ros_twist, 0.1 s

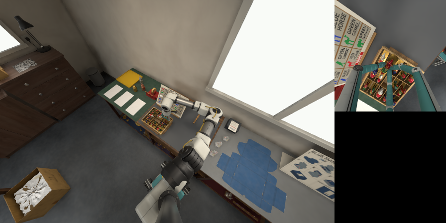R 430 -426 141, 8 -8 -99, -19 98 -9, 10, tips 0 -22 202, 4 2 198, -7 2 199. Base. Head -44 58. Camera 40 -61 1141, 38 -36 -85, -69 -72 0

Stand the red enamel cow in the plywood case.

twist: {linear: {x: 0.210, y: 0.145, z: -0.021}, angular: {x: -0.07, y: -0.08, z: 0.19}}
gripper: {position: 0.000}
thumb: {thumb_x: 0.000, thumb_y: 0.000, thumb_z: 0.000}
index: {index_x: 0.000, index_y: 0.000, index_z: 0.000}
middle: {middle_x: 0.000, middle_y: 0.000, middle_z: 0.000}
cmd_vel: {linear: {x: 0.000, y: 0.000}, angular: {z: 0.00}}
head: {pan: 0.00, tilt: 0.00}
